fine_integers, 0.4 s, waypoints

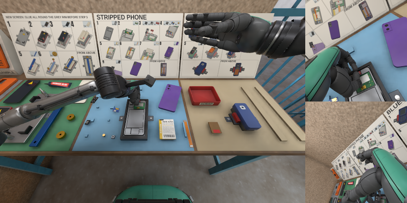R 473 -98 1137, 0 100 -1, 100 0 -10, 96, tips 15 -12 123, 21 106 124, 4 106 125, -13 107 122, -28 104 102. L 493 63 848, 1 -17 -98, -100 0 -1, 0, tips 18 -38 106, 19 -55 108, 7 -44 74, -10 -40 66, -22 -39 59. Base. Head 0 38. Camera 174 0 1220, 64 0 -76, 0 -100 0
47293,-9841,113673,-12669,-11466,-11333,9600,1493,-1203,12306,2112,10563,12425,394,10631,12533,-1255,10667,12163,-2812,10436,10223,49274,6276,84766,21324,-21333,1919,0,1750,-3775,10636,1903,-5477,10832,671,-4357,7373,-967,-3994,6574,-2169,-3871,5920,0,0,0,8,6639

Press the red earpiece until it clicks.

47291,-9843,113668,-12668,-11466,-11336,9600,1492,-1200,12307,2112,10562,12425,393,10631,12533,-1256,10666,12164,-2812,10435,10223,49289,6294,83615,20944,-20956,2607,0,1748,-4222,10642,1883,-5122,10775,668,-4362,7388,-983,-4015,6620,-2105,-3893,5898,7,3,0,14,6638
